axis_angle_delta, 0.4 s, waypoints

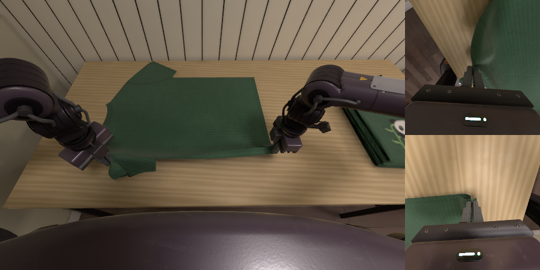R 403 -260 62, 0 0 -100, -100 0 0, 4. L 327 285 131, 0 0 -100, 89 -46 0, 4. Base. Head 0 58. Camera 123 0 603, 53 0 -85, 0 -100 0

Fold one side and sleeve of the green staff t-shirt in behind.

right position: 1.8 0.0 1.1; rotation: -0.21 0.98 0.03 0.1; gripper: 0.3
left position: 4.3 0.0 2.6; rotation: 0.00 0.02 1.00 10.9; gripper: 0.3
base: 0.0 0.0 0.0
head: -0.1 -0.1
